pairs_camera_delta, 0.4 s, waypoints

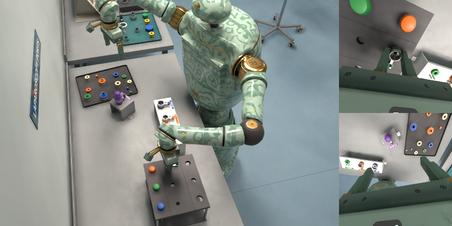R -243 -280 1372, 0 65 76, -59 -61 52, 110. L -7 210 1258, 0 65 76, -35 -71 61, 26. Base. Camera 1254, 0 -65 -76

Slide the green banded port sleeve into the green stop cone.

L: position x=+0 y=-26 z=-30 grip=-1
